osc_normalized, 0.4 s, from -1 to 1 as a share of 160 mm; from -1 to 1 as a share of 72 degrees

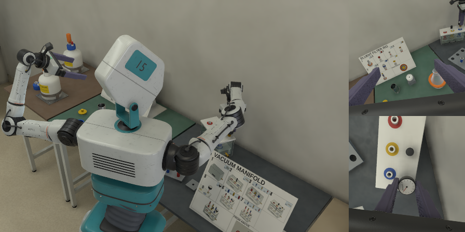R 635 -305 164, 0 0 -100, 66 -75 0, 38. L 410 414 506, 74 -43 -51, -59 -78 -20, 128. Base. Camera -985 -523 1416, 77 25 -59, 32 -95 2

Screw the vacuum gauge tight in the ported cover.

[-0.001, -0.002, 0.002, 0.006, -0.001, 0.008, 0.17, 0.000, 0.000, 0.000, 0.000, 0.000, 0.000, -1.00, 0.000, 0.000, 0.000]
